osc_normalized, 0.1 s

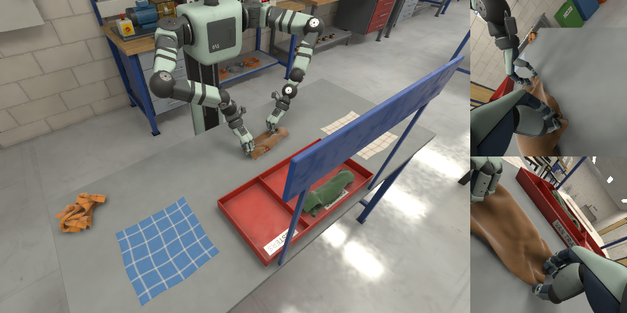R 470 -107 19, -1 2 -100, 99 12 -1, 28, tips 13 19 104, 17 60 105, 3 60 105, -11 60 102. L 431 71 13, 0 0 -100, -21 98 0, 0, tips 13 -31 105, 18 -42 105, 6 -41 106, -10 -38 102. Base. Camera 1089 -581 770, -58 39 -72, 56 83 -1

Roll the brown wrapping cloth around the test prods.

[0.000, 0.000, 0.000, 0.000, 0.000, 0.000, 0.30, 0.000, 0.000, 0.000, 0.000, 0.000, 0.000, 0.000, 0.000, 0.000, 0.000, 0.000, 0.000, 0.000, 0.000, 0.000, 0.000, 0.000, 0.000, 1.00, 0.000, 0.000, 0.000, 0.000, 0.000, 0.000, 0.000, 0.000, 0.000, 0.000, 0.000, 0.000, 0.000, 0.000, 0.000]
